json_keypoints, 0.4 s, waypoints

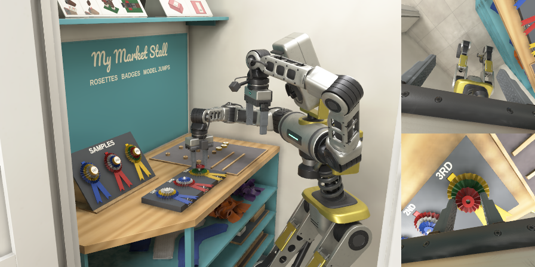R 403 -268 926, 0 0 -100, -95 -31 0, 43. L 313 135 1192, 0 0 -100, 0 -100 0, 110. Base. Camera 789 1346 1533, -23 -93 -27, -97 24 0
{"right": {"points": [402.8, -268.1, 1045.6, 433.0, -258.4, 925.7, 373.0, -278.0, 925.6]}, "left": {"points": [313.4, 135.2, 1311.6, 313.5, 70.1, 1191.6, 313.4, 200.1, 1191.5]}, "base": [0.0, 0.0, 0.000]}

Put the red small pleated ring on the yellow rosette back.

{"right": {"points": [402.4, -267.4, 1031.6, 432.0, -258.7, 911.7, 374.0, -277.7, 911.5]}, "left": {"points": [313.8, 135.1, 1311.6, 313.9, 69.9, 1191.7, 313.8, 199.9, 1191.5]}, "base": [-0.6, 0.0, 0.000]}
